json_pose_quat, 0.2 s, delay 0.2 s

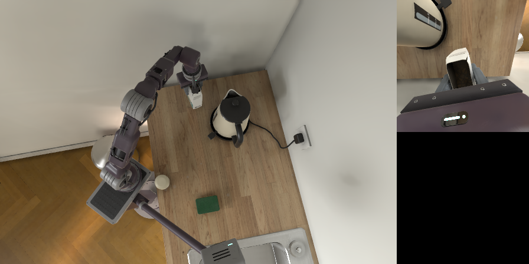R 568 -21 138, -1 0 -100, -84 55 1, 47. Camera 243 -287 1127, 18 14 -97, 57 -82 -1
{"arm": {"position": [0.568, -0.021, 0.138], "rotation": [0.006, 0.475, -0.880, -0.003], "gripper": 0.047}}

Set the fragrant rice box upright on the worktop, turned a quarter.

{"arm": {"position": [0.632, -0.045, 0.119], "rotation": [0.000, 0.384, -0.923, 0.001], "gripper": 0.037}}
